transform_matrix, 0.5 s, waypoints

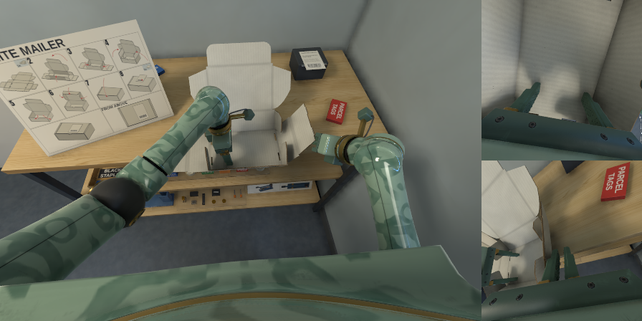R 462 -248 912, 71 24 -67, 0 -94 -34, 10. L 497 0 836, 1 -15 -99, -100 2 -1, 80. Base. Camera 116 -7 1406, 51 -4 -86, -8 -100 0
right matrix: 0.706 -0.001 0.708 0.462 -0.238 -0.942 0.236 -0.248 0.667 -0.335 -0.665 0.912; gripper: 0.010
left matrix: -0.023 -1.000 0.007 0.497 -0.989 0.022 -0.145 0.000 0.145 -0.010 -0.989 0.836; gripper: 0.080
base: 0.000 0.000 0.000

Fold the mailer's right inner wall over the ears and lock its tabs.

right matrix: 0.876 -0.001 0.482 0.486 -0.178 -0.930 0.321 -0.294 0.448 -0.367 -0.815 0.878; gripper: 0.020
left matrix: -0.022 -1.000 0.004 0.508 -0.990 0.021 -0.141 0.009 0.141 -0.007 -0.990 0.906; gripper: 0.101
